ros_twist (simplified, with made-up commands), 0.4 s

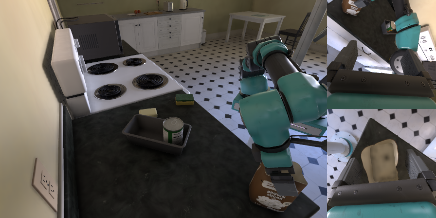R 775 53 135, -13 49 -86, 97 25 0, 94. L 428 65 356, 79 -40 -46, -10 -83 55, 94. Camera 1156 -27 526, -64 -50 -59, -60 80 -3

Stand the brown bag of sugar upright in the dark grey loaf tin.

right_twist: {linear: {x: -0.001, y: 0.002, z: -0.002}, angular: {x: 0.00, y: 0.00, z: 0.00}}
right_gripper: {position: 0.054}
left_twist: {linear: {x: 0.000, y: 0.000, z: 0.000}, angular: {x: 0.00, y: 0.00, z: 0.00}}
left_gripper: {position: 0.094}
